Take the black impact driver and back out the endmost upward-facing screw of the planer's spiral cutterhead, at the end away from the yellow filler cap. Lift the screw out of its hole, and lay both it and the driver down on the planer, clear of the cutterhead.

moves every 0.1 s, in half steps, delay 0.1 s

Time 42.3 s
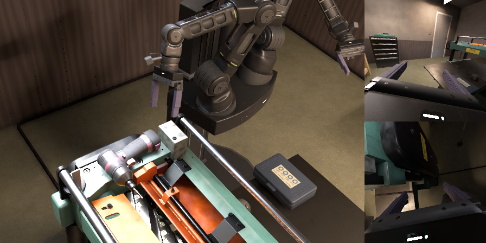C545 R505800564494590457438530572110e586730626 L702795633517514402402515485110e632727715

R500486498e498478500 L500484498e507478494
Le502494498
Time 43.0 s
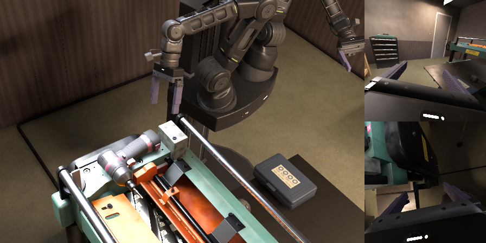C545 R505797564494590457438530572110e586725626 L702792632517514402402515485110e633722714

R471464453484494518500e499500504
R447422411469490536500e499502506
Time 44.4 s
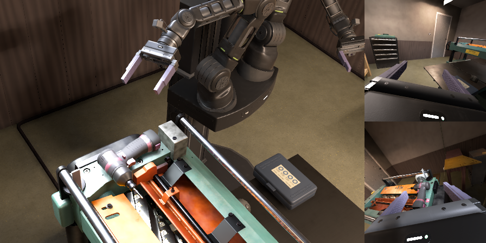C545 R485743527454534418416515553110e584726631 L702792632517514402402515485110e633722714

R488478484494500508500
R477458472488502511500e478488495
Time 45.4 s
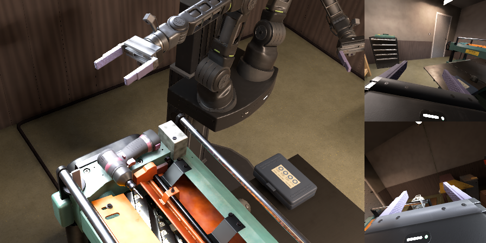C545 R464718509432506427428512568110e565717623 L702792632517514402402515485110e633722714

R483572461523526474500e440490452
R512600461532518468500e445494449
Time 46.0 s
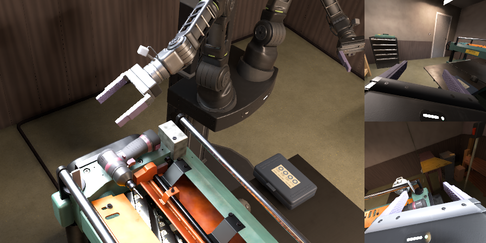C545 R466746496429550451446505584110e545714609 L702792632517514402402515485110e633722714

R579576486532486470500e476504466
R566552491523488476500e482504475
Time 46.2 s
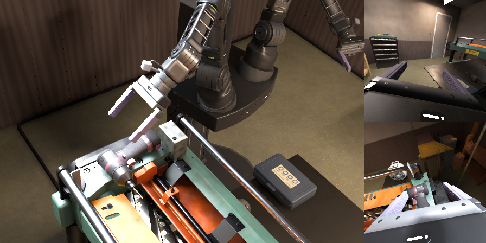C545 R476757494439566457443500582110e542714604 L702792632517514402402515485110e633722714

R542530497515492484500e491504486
R518512500
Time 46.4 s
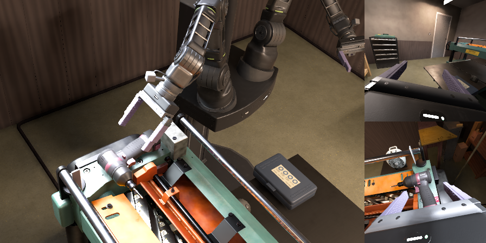C545 R484764493447575461439498579110e540715601 L702792632517514402402515485110e633722714

hold
hold
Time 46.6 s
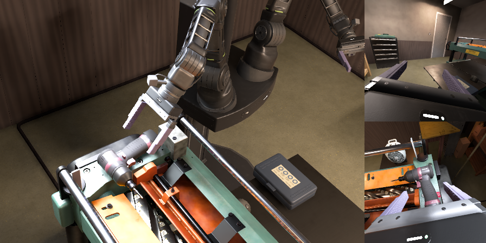C545 R486765493450578462437497578110e539715600 L702792632517514402402515485110e633722714

hold
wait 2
R498498500
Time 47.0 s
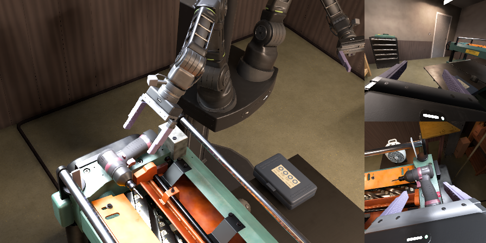C545 R486765493450578462437497578110e539715600 L702792632517514402402515485110e633722714

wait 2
R491508498500498500468
R486516493
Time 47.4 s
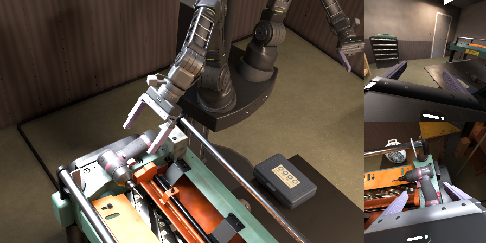C545 R486765493450578462437497578110e539715600 L702792632517514402402515485110e633722714

R484520491
R484520491
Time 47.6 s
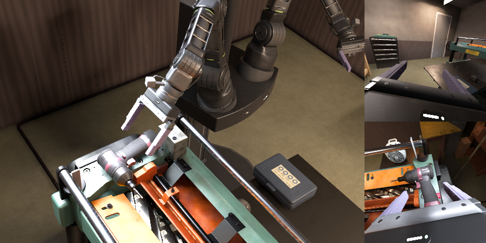C545 R485767492450578462436497577110e539715600 L702792632517514402402515485110e633722714

R483522489
R481526488
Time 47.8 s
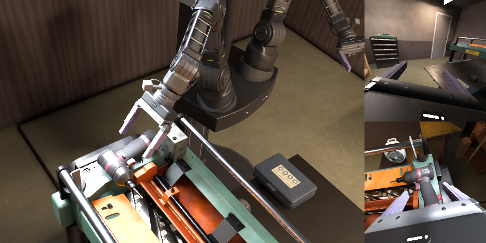C545 R483769491450578462437497577101e538715598 L702792632517514402402515485110e633722714

R478532484
R476536485
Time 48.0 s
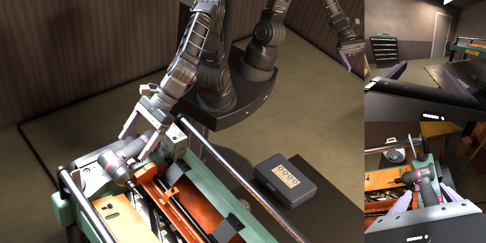C545 R481772489450578462437497577083e537716596 L702792632517514402402515485110e633722714

R478534484
R480528486500500500500
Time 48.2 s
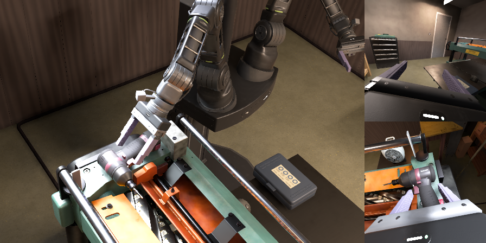C545 R478776487450578462437497577078e536716594 L702792632517514402402515485110e633722714

R488516492
hold
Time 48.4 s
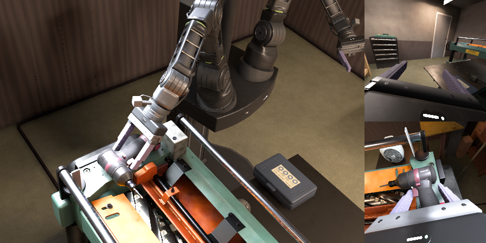C545 R476780486450578462437497577078e535717592 L702792632517514402402515485110e633722714

hold
R500496502500500500460
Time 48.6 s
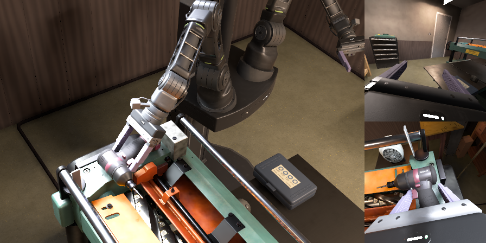C545 R475781485450578462437497577078e534717591 L702792632517514402402515485110e633722714

R500498502500500500460
R500500502500500500460
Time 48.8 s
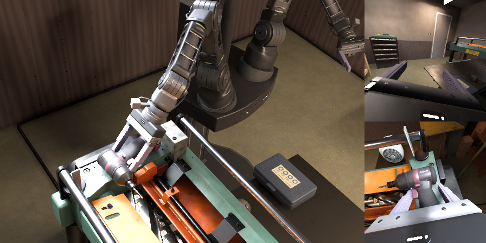C545 R475780485450578462437497577078e534717591 L702792632517514402402515485110e633722714

hold
R500498502500500500460
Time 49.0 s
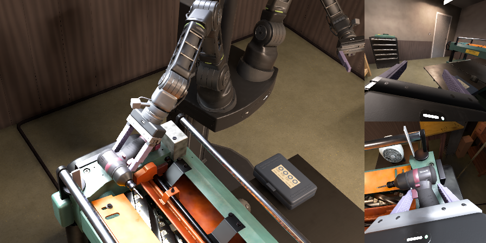C545 R476780485450578462437497577072e534717591 L702792632517514402402515485110e633722714

R498498502500500500460
R502498498500500500490
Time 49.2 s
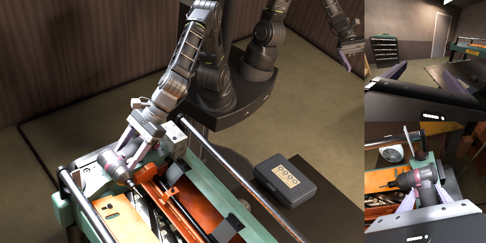C545 R475780486450578462437497577056e535717591 L702792632517514402402515485110e633722714

R500498498500500500490
R500498500500500500490
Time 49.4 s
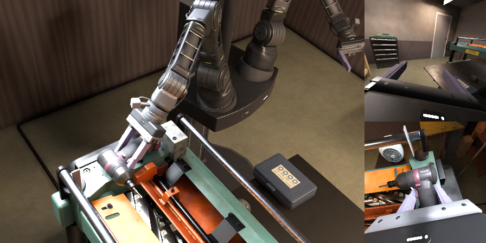C545 R476780486450578463437497577055e534717591 L702792632517514402402515485110e633722714

R500498500498500500490
hold
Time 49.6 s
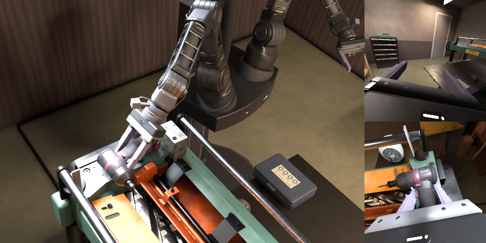C545 R476780486451578463437497577054e534717591 L702792632517514402402515485110e633722714

hold
hold
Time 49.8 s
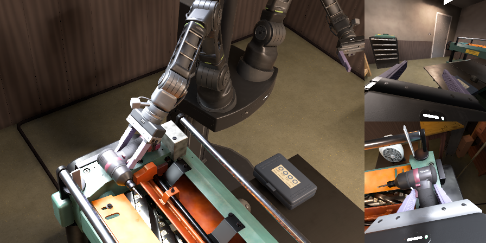C545 R476780486451579462437497577054e534717591 L702792632517514402402515485110e633722714

hold
hold
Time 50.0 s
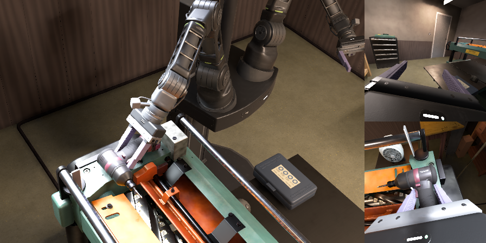C545 R476780486451578462437497577054e534717591 L702792632517514402402515485110e633722714

hold
hold
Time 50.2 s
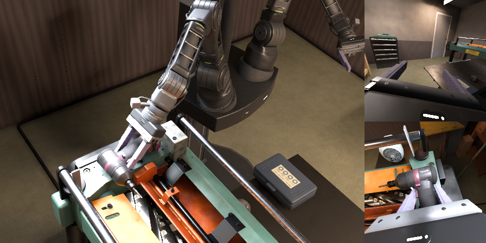C545 R476780486451578462437497577054e534717591 L702792632517514402402515485110e633722714

R505470503500494508500
R510442506500488516500
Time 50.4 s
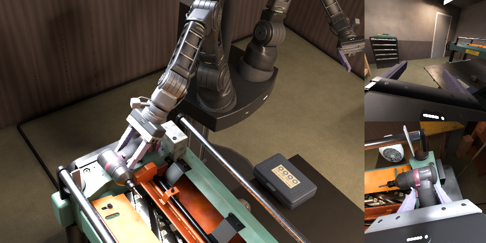C545 R476780486451578462437497577054e534717591 L702792632517514402402515485110e633722714

R509428504497484521500
R505434505495482524500
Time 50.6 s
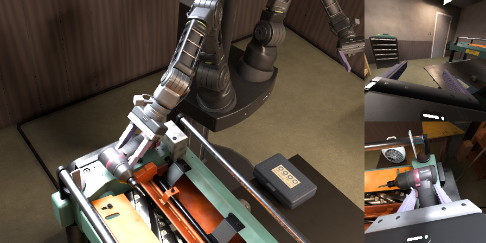C545 R476775486448576461433493574054e536717594 L702792632517514402402515485110e633722714

R502450498495480526500
R499464494498480527500
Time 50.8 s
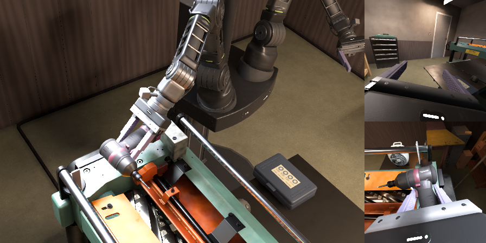C545 R477769486444570456429487569054e537716597 L702792632517514402402515485110e633722714

R496472493498480527500
R497470495495480526500e520496518
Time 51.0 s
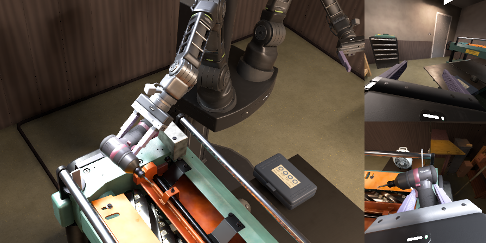C545 R477766485441564451425480564054e538715600 L702792632517514402402515485110e633722714

R499470494497480525500
R499468494497480525500
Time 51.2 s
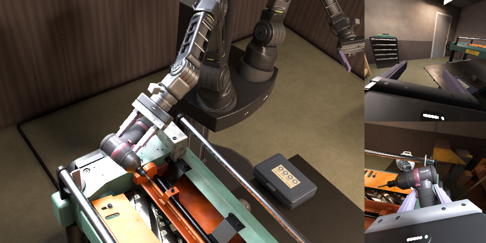C545 R476763484439558446423473558054e540715602 L702792632517514402402515485110e633722714

R499470494497480525500
R497470495497482525500
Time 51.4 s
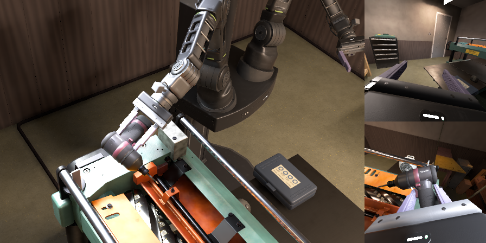C545 R476760483438551440422465552054e542714604 L702792632517514402402515485110e632722714

R499472494497482525500
R501470494496480528500
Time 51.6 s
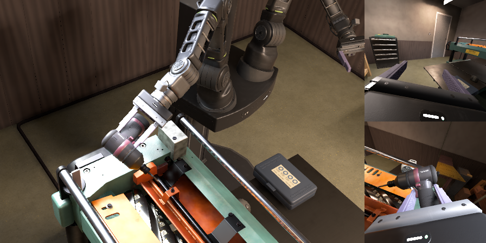C545 R475758482438545436422458546054e544714605 L702792632517514402402515485110e632722714

R501470494496480528500
R501470494497480525500
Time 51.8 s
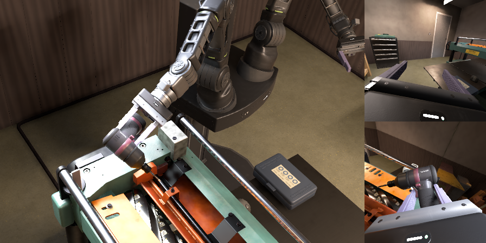C545 R475755481439538430423450540054e546714606 L702792632517514402402515485110e632722714

R499474496499482523500e516498500
R500478498499484523500e489498513
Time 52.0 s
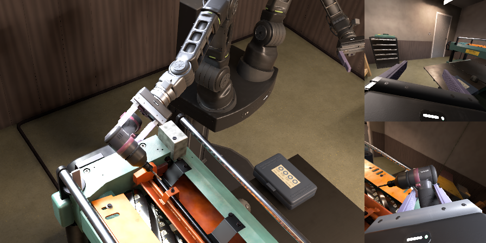C545 R475752479442531425426443534054e549714606 L702792632517514402402515485110e632722714

R502480498497484525500e455502527
R501482496495480526500e437506530
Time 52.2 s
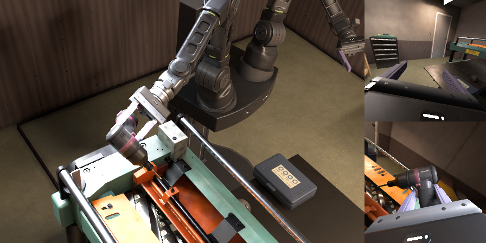C545 R475750479444526421429436529054e548714607 L702792632517514402402515485110e633722714

R503482493495480526500e435508529
R503486493498480527500
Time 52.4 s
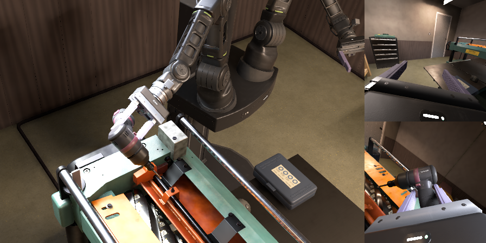C545 R476749478448520417433430525054e541714611 L702792632517514402402515485110e633722714

R505490495498480527500
R505494497497480525500 L500500502
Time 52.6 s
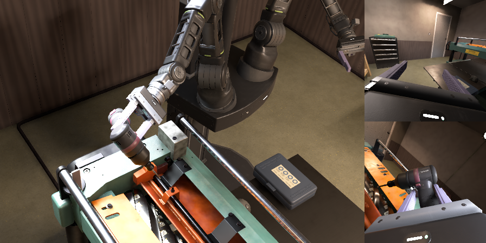C545 R476748477453515413439424520054e534715614 L702791632517514402402515485110e633722714

R507492496495480526500
R507494494496480528500
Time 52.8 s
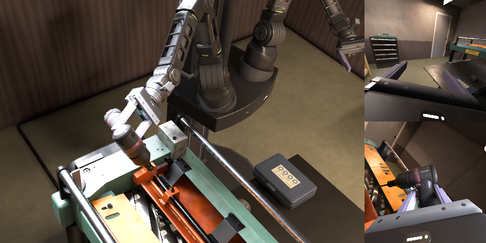C545 R476748477459510410445418516054e528717616 L702792632517514402402515485110e633722714

R507496494498480527500
R507496496498480527500
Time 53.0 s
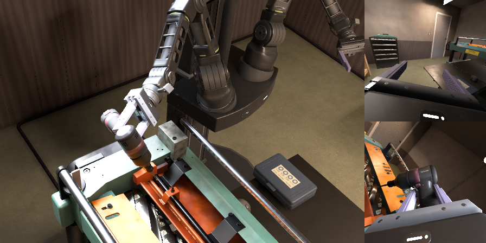C545 R477748476465505406453413513054e521720618 L702792632517514402402515485110e633722714

R508494498497480525500
R508494498497480525500
